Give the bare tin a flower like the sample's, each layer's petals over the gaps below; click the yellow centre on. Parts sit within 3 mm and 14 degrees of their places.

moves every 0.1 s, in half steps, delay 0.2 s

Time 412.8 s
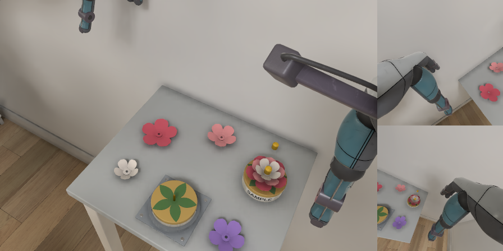C550 R548578300500600500562500579119t521486652i530630654m506630655e522552168 L463596405500600500438500422119t522514652i530370654m506370654e343580419

hold
L502504498t500497501i500503501m500504500
L505510493t500493501i500507501m500507500
L510520487500502500500t500490501i500510501m500510500
L516530480500504500500t500494500i500510500m500510500
L523544473500506500500t500495500i500503500m500505500
L530556464500506500500t500499500i500499500m500501500
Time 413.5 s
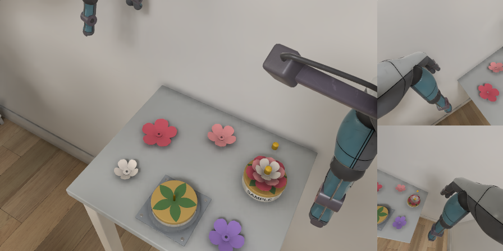C550 R548578300500600500562500579119t521486652i530630654m506630655e522552168 L464598403500600500437500422106t522505653i530380655m506378654e345582419

L535566457500506500500t500489501i500505500m500503500e531528502
L536574453500506500500t500498500i500501500m500502500e536526499
L538578451500508500500t500495500i500502500e538532499
L538582451500508500500t500503500e540540499
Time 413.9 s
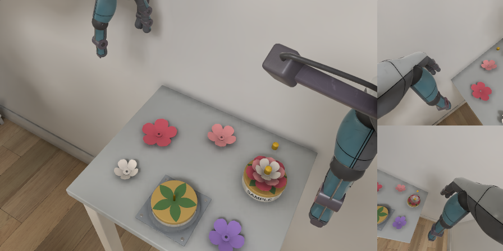C550 R548578300500600500562500579119t521486652i530630654m506630655e522552168 L470610395500600500434500425095t522499654i530384655m506383654e351587420

L536582453500508498500e538542497
L536584453500508498500e540542495
L535582455500508500500e538544495
L533582458500506500500e537544493
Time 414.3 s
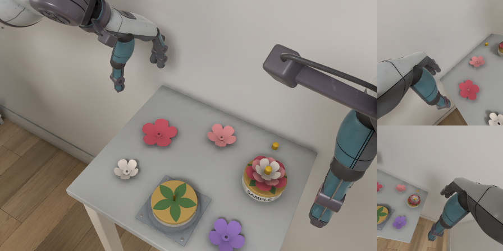C550 R548578300500600500562500579119t521486652i530630654m506630655e522552168 L478627385500600500430500429096t522500654i530384655m506384654e360596419

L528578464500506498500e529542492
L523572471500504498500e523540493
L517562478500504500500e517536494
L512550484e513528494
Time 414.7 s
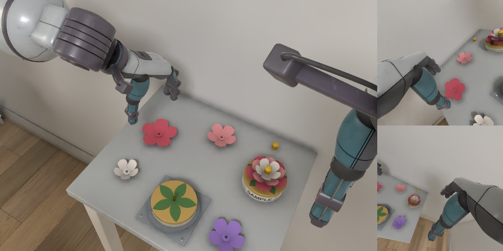C550 R548578300500600500562500579119t521486652i530630654m506630655e522552168 L485644377500600500427500432096t522501654i530384655m506384654e366604418

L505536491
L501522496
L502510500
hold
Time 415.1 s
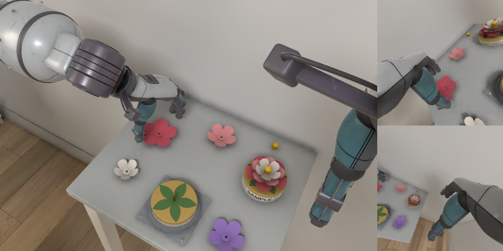C550 R548578300500600500562500579119t521486652i530630654m506630655e522552168 L487653374499600500426500433096t522501654i530384655m506384654e368609417

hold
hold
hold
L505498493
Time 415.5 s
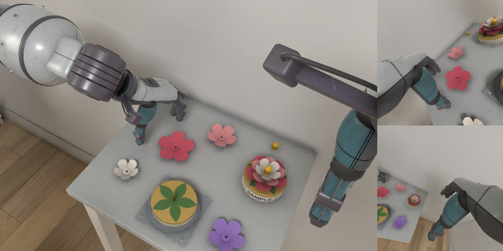C550 R548578300500600500562500579119t521486652i530630654m506630655e522552168 L487654374500600500426500433096t522501654i530384655m506384654e368609417

L512496486500500498500
L525496473
L534496465e547496490
L535498461
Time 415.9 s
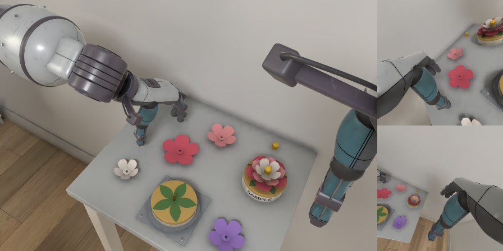C550 R548578300500600500562500579119t521486652i530630654m506630655e522552168 L489653373501600500426500433096t522501654i530384655m506384654e372610416

L532500468
L521506477
L513508488
hold
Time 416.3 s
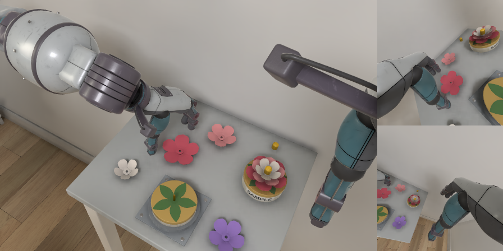C550 R548578300500600500562500579119t521486652i530630654m506630655e522552168 L496653365500600500426500433096t522501654i530384655m506384654e381610414

L500504500
hold
hold
hold
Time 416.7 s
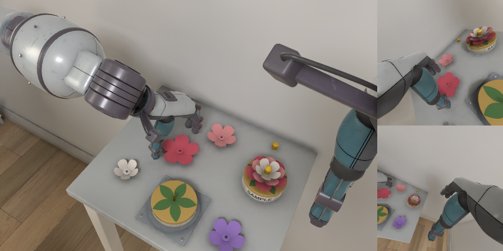C550 R548578300500600500562500579119t521486652i530630654m506630655e522552168 L497654365500600500426500433096t522501654i530384655m506384654e382610414

L503496496
L507494493
L512494486
L516500484
L512504486
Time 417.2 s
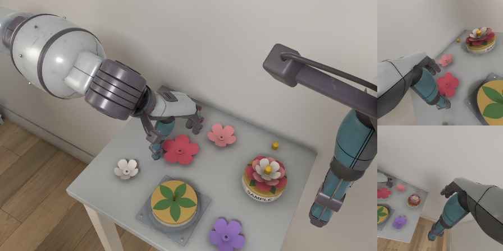C550 R548578300500600500562500579119t521486652i530630654m506630655e522552168 L498654364501600500426500433096t522501654i530384655m506384654e384610413

L505506495
L500504500
hold
hold
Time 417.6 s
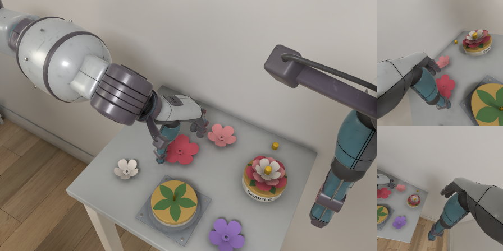C550 R548578300500600500562500579119t521486652i530630654m506630655e522552168 L500654362500600500426500433096t522501654i530384655m506384654e386611412

hold
hold
L500514500e498504500
L500524500498502498500e494508501
L500528500
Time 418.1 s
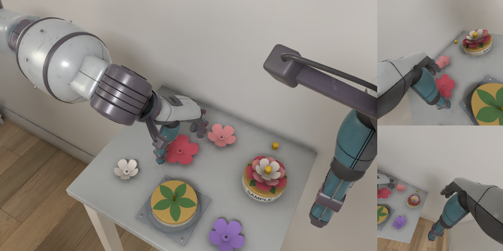C550 R548578300500600500562500579119t521486652i530630654m506630655e522552168 L500655362501600500426500433096t522501654i530384655m506384654e386611412

L500520500500500500500
L500514500
L500510498
hold
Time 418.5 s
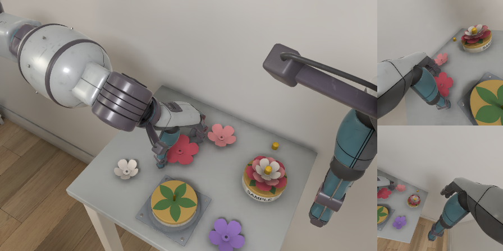C550 R548578300500600500562500579119t521486652i530630654m506630655e522552168 L500660362501600499425500433096t522501654i530384655m506384654e385613412

L500504500
Lm500501500
Lt500493500i500504500m500503500
Lt500487501i500508501m500505500
Lt500484501i500510501m500506500
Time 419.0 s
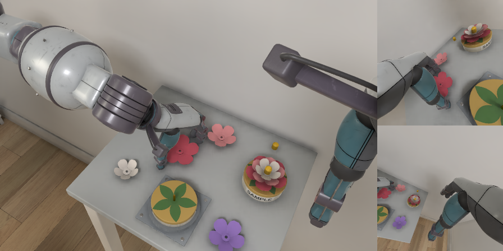C550 R548578300500600500562500579119t521486652i530630654m506630655e522552168 L500660362501600500425501433096t522500654i530384655m506384654e385613412

Lt500490500i500505500m500505500
Lt500498499i500500499m500502500
Lt500505499i500496499m500500501
L500500500
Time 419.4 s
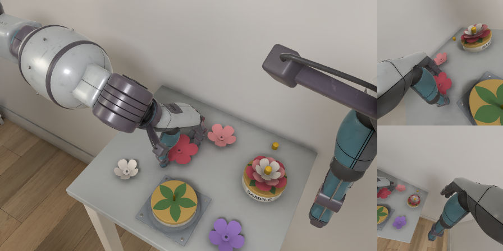C550 R548578300500600500562500579119t521486652i530630654m506630655e522552168 L500660361501600499425500433082t521492654i530391655m506388654e385613412

L500492498t500499500i500501500m500502500
L499482496t500498500m500503500
L498470488500498500500
L498464470500494500500t500499500
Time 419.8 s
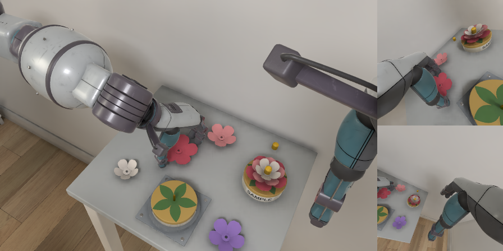C550 R548578300500600500562500579119t521486652i530630654m506630655e522552168 L500658361501600499425500433083t522494653i530390655m506390654e386613412

L496460452500490500500t500498500i500502500m500501500e541478487
L497464444500488500500i500501500e548476484
L497478462t500499500m500501500e533486488
Lt500498500
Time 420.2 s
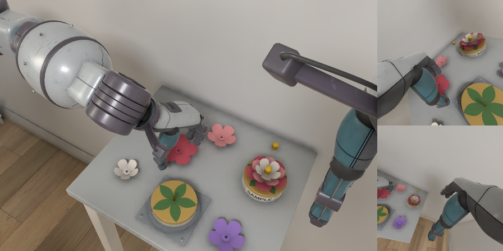C550 R548578300500600500562500579119t521486652i530630654m506630655e522552168 L499651353502600499430501429080t522493653i530392655m506392655e393609410

Li500501500
Lt500499500i501500500
L500500502500502500500t500501500i500499500m500499500
L501500508500504500500t500504500i500496500m500496500
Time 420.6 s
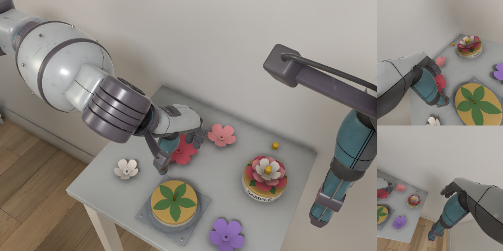C550 R548578300500600500562500579119t521486652i530630654m506630655e522552168 L499650351501600499430500428078t522491653i530392655m506393655e394609410

L500504518500508500500t500508500i500493500m500493500
L500508530500514500500t500508500i500493500m500492500
L499510536500518500500
L499514536500516500500
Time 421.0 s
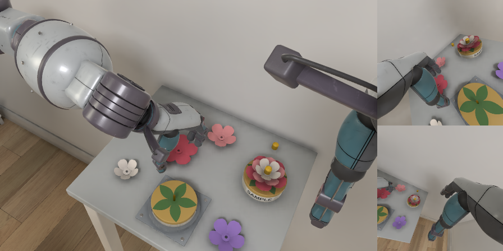C550 R548578300500600500562500579119t521486652i530630654m506630655e522552168 L499651354501600500426500432091t522498653i530386655m506386655e390609411

L498516529500512500500
L500514516500508500500
L501510508500504500500
L500504502
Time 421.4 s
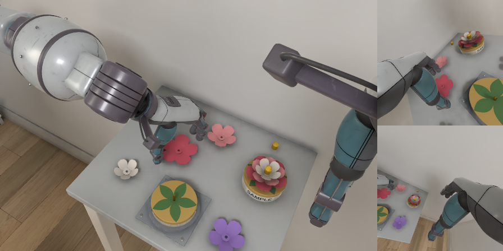C550 R548578300500600500562500579119t521486652i530630654m506630655e522552168 L499654360500600500420500440096t521500653i530384655m506384655e384610413

hold
hold
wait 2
L501506504
L501512506500502500500
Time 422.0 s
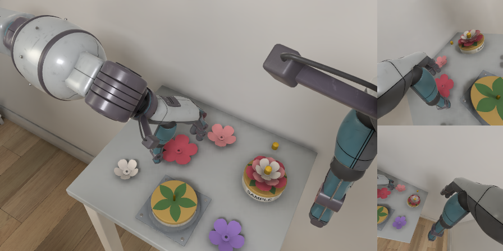C550 R548578300500600500562500579119t521486652i530630654m506630655e522552168 L499654361500600500420500440096t521500653i530384655m506384655e383611413

L501520508e494504501
L501526506e494506501
L500526502
L500520500
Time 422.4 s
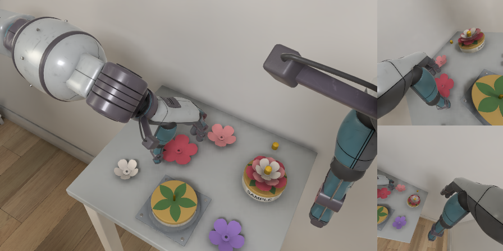C550 R548578300500600500562500579119t521486652i530630654m506630655e522552168 L499657362500600500419500441096t521500653i530384655m506384655e382612414

L500512500
hold
L500504500
hold
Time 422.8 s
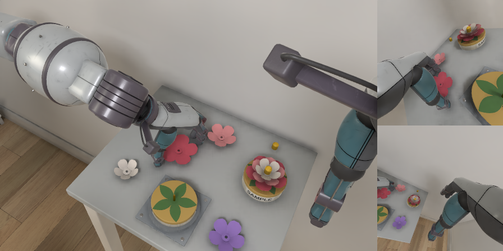C550 R548578300500600500562500579119t521486652i530630654m506630655e522552168 L499660362501600500419501441096t521500653i530384655m506384654e382613413

hold
Lt500497500i500502500m500504500
Lt500495500i500504500m500505500
hold
Lt500495500i500504500m500505500
Lt500495500i500504500m500505500
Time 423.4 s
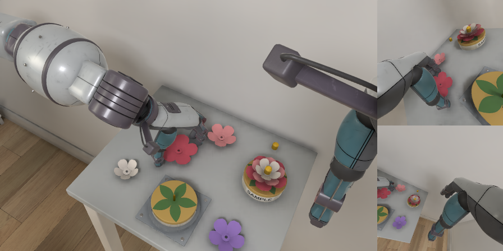C550 R548578300500600500562500579119t521486652i530630654m506630655e522552168 L499660362501600500419500441090t522498653i530387655m506387654e382613413

Lt500495500i500504500
Lt500497500i500501500m500501500
hold
Lt500497500m500501500
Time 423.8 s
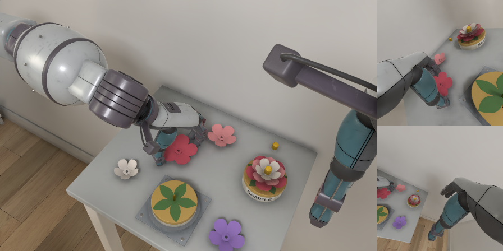C550 R548578300500600500562500579119t521486652i530630654m506630655e522552168 L499660362501600500419500441085t522495653i530391655m506390654e382613413

Li500501500
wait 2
L500500500
L500494500
L499482494500498500500
L498472484500496500500
L497466464500492500500
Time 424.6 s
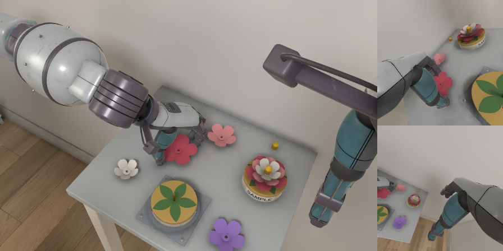C550 R548578300500600500562500579119t521486652i530630654m506630655e522552168 L499659362500600499420500441084t522495653i530390655m506391654e382613413

L497464448500486500500e549480486
L495460430500480500500e568478477
L496458420500478502500e579480470
L495460414500478502500e584472465
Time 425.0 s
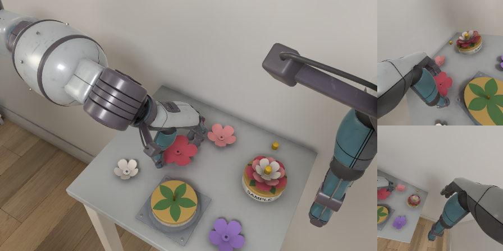C550 R548578300500600500562500579119t521486652i530630654m506630655e522552168 L498652354501600499424500435083t522494653i530390655m506391654e391609411

L495464416502478502500i500502500m500502500e586438463
L494470422502478500500e578412464
L495476430502480500500t500497500e570402463
L497484442500484502500e554412467
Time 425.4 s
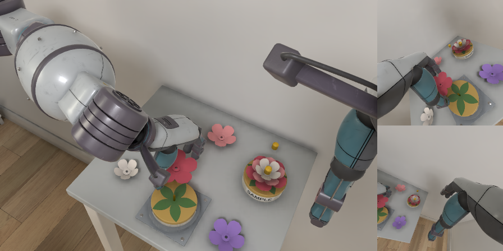C550 R548578300500600500562500579119t521486652i530630654m506630655e522552168 L498645337501600500436501423083t522494653i530391655m506391654e408598404

L498492454500488502500e543432470
L498498470500492502500e527452478
L497506480498496500500e516468484
L499506492498498500500e507468489
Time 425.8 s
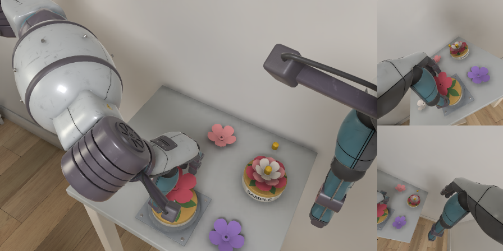C550 R548578300500600500562500579119t521486652i530630654m506630655e522552168 L497642326501600501444501417082t522494653i530391655m506391654e417584398

L500504498e501476496
Le500486498
L500502500
hold
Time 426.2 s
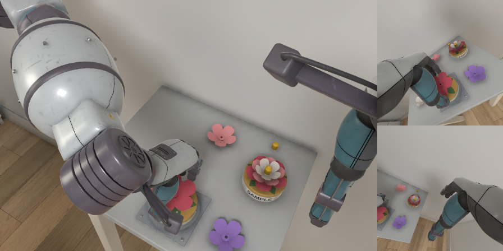C550 R548578300500600500562500579119t521486652i530630654m506630655e522552168 L497643324501600500446501416082t522493653i530391655m506391654e418579397

hold
hold
L501504504500498500500e500490498
L501508508500496500500e499480496
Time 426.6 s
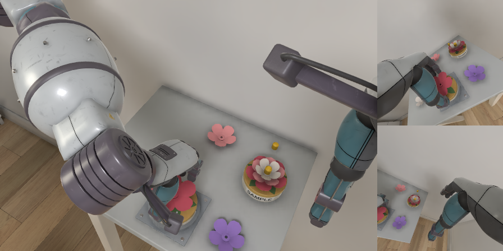C550 R548578300500600500562500579119t521486652i530630654m506630655e522552168 L497643324501600500446500416082t522493653i530391655m506392654e418579397

L501506508500496500500
hold
hold
hold
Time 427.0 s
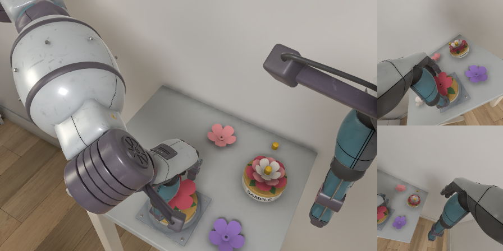C550 R548578300500600500562500579119t521486652i530630654m506630655e522552168 L497644325500600500448500415081t522493653i530391655m506392654e418576396

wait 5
L502502500e501486496
Le501474494
L500504500e501474494
L500508500e501478494
L500512500e501486496
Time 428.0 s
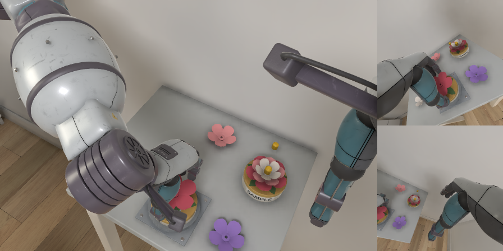C550 R548578300500600500562500579119t521486652i530630654m506630655e522552168 L497644325500600500447500415081t522493653i530391655m506392654e418572396

L502512500
L498522500
L500520500
L500516500
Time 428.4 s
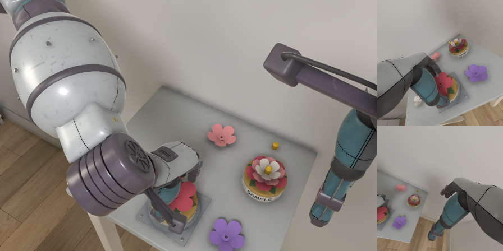C550 R548578300500600500562500579119t521486652i530630654m506630655e522552168 L497647325500600500448500415081t522493653i530391655m506392654e418572395

L500512500
hold
L500504500
hold
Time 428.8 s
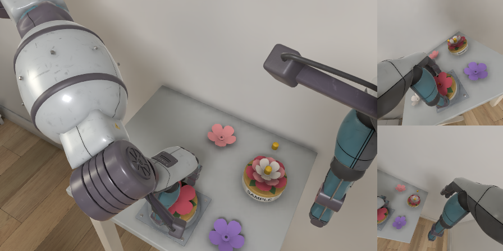C550 R548578300500600500562500579119t521486652i530630654m506630655e522552168 L497650325500600500447500415081t522493653i530391655m506392654e419574395

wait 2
Lt500499500
Lt501500500i500499500m500501500
Lt500501500m500499500
Lt500501500
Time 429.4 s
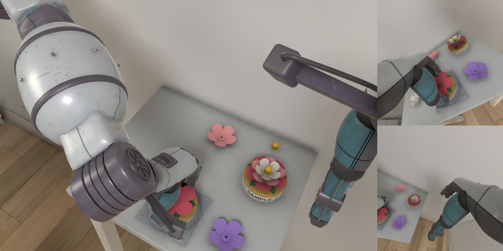C550 R548578300500600500562500579119t521486652i530630654m506630655e522552168 L497651325500600500448500415081t522493653i530391655m506392654e419574395

Lt500502500i500499500m500498500
Li500498500m500498500
Lt500505500i500495500m500495500
Li500495500m500495500
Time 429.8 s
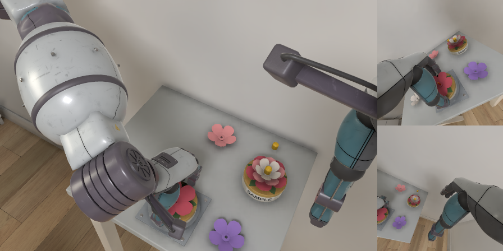C550 R548578300500600500562500579119t521486652i530630654m506630655e522552168 L497651325500600500448500415085t522495653i530390655m506390654e419574395

hold
hold
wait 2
L500496500
L500488500
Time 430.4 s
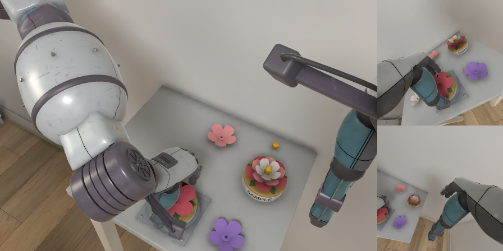C550 R548578300500600500562500579119t521486652i530630654m506630655e522552168 L497651325500600500447500415094t522499653i530385655m506385654e419574395

L503478506500502500500
L508468513500508500500
L515466526500516500500
L523472539500524500500e457478526
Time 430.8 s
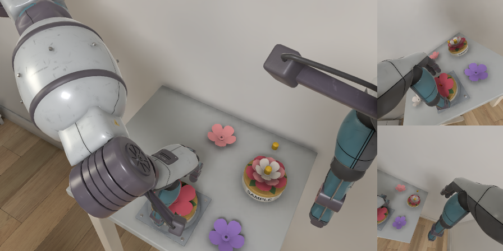C550 R548578300500600500562500579119t521486652i530630654m506630655e522552168 L498647326500600500446500416094t522499653i530385655m506385654e417572396

L531484551500528500500
L536492558500532498500
L538500562500536498500
L538504564500536498500e446510533
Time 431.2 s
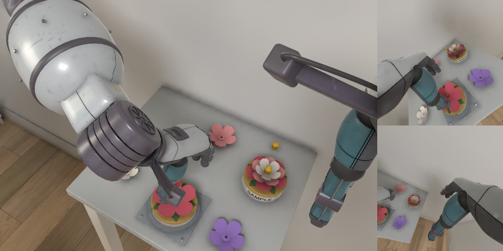C550 R548578300500600500562500579119t521486652i530630654m506630655e522552168 L504642336500600500430500428094t522499653i530385655m506385654e408570402

L538506564498536500500
L538508562498536498500
L538512564498536498500
L538516564500536498500e464524521
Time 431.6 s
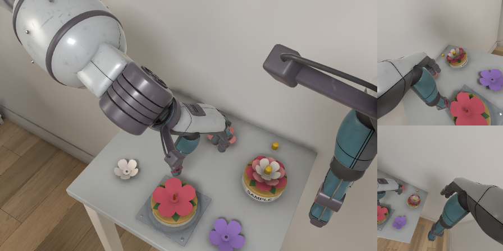C550 R548578300500600500562500579119t521486652i530630654m506630655e522552168 L511643348500600500414500449094t522499653i530385655m506385654e398573407

L538518562500536498500e472520516
L538520560500534498500e477522513
L535520556498532498500e485528510
L531522553498530498500e489524507
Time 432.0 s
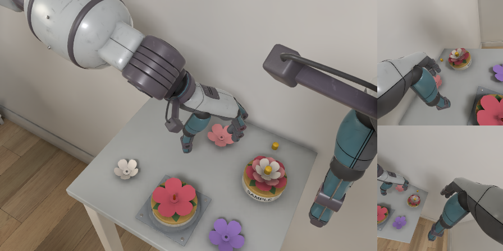C550 R548578300500600500562500579119t521486652i530630654m506630655e522552168 L519647361500600500404500472094t522499653i530385655m506385654e393577410

L526524545498524498500
L521522536500518498500
L515520522500514500500
L508514513
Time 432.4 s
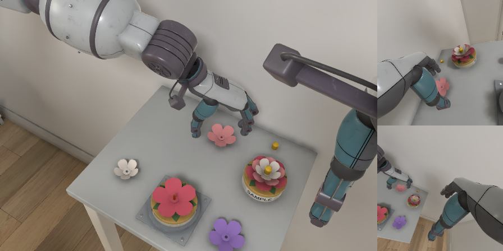C550 R548578300500600500562500579119t521486652i530630654m506630655e522552168 L524651370501600499401500490094t522499653i530385655m506385654e391582411

L502510504
L500504502
hold
hold
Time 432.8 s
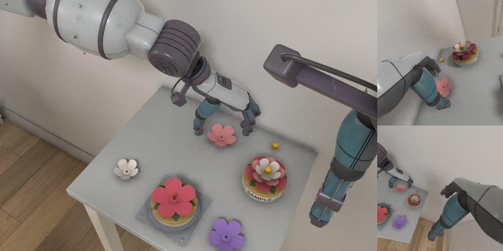C550 R548578300500600500562500579119t521486652i530630654m506630655e522552168 L526654372500600499400500493094t522499653i530385655m506385654e392584411

hold
L500500500500502500500
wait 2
L500514502t500496501i500501500m500502501
L500526502t500494501i500504500m500505501
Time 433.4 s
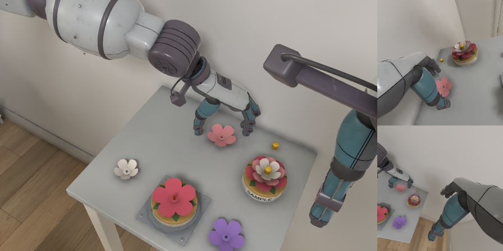C550 R548578300500600500562500579119t521486652i530630654m506630655e522552168 L526654372500600499400500494094t522499653i530385655m506385654e392584412

L500532502502500500500t500494500m500505500
L500524502i500505500m500504500
L500514500t500498500i500502500m500501500
Lt500488500i500509500m500505500
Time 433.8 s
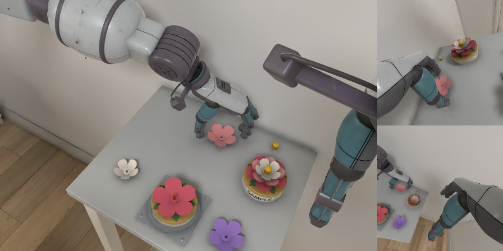C550 R548578300500600500562500579119t521486652i530630654m506630655e522552168 L526658373501600499400500494084t522494653i530389655m506390655e392587412

Lt499499500i500501500m500501500
Lt499502500
hold
hold
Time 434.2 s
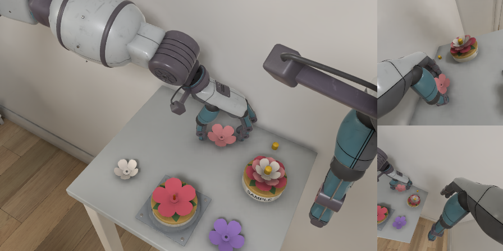C550 R548578300500600500562500579119t521486652i530630654m506630655e522552168 L526659373501600499400501494074t522488653i530394655m506393655e392587412

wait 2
Lt500498500i500503500m500504500
Lt500496500i500505500m500505500
Lm500505500
Lt500496500i500505500m500505500
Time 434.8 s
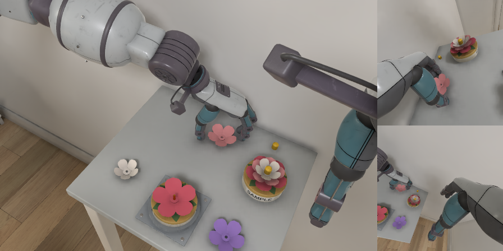C550 R548578300500600500562500579119t521486652i530630654m506630655e522552168 L526659373501600499400501494076t521491653i530394655m506395655e392587412

Lt500497500i500504500
Lt500497500
Lt500501500i500501500
Lt500499500
L500498500i500501500e500492500
